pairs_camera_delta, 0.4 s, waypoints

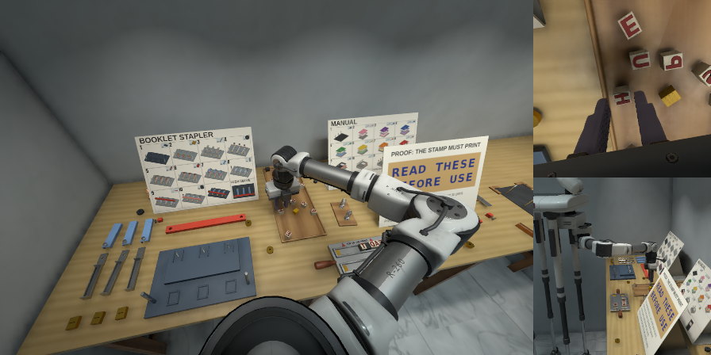R 55 107 714, 1 73 69, 96 -20 21, 28. Base. Camera 1421, 0 -73 -69

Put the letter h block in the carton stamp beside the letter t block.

position x=+0 y=+19 z=+18 rotation rx=+0.0 ry=-0.1 rz=+0.0 | base forward=+0 left=+0 turn_left=+0.0
